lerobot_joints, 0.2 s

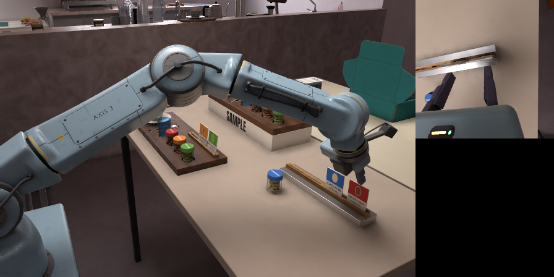R joints -4 61 -45 61 48 61 112, 794 -164 123, 49 3 -87, 6 -100 -1, 57. Torso joints 527. Base. Camera 178 -633 542, 40 81 -42, 89 -45 0
{"j1.pos": -4.0, "j2.pos": 61.1, "j3.pos": -45.3, "j4.pos": 60.8, "j5.pos": 48.4, "j6.pos": 60.7, "j7.pos": 112.4, "grip.pos": 79, "t1.pos": 526.7, "forward.pos": 0.0, "left.pos": 0.0, "turn_left.pos": 0.0}

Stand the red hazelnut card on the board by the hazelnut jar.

{"j1.pos": -1.5, "j2.pos": 62.5, "j3.pos": -45.0, "j4.pos": 57.3, "j5.pos": 47.8, "j6.pos": 62.2, "j7.pos": 112.3, "grip.pos": 79, "t1.pos": 526.8, "forward.pos": 0.0, "left.pos": 0.1, "turn_left.pos": 0.0}
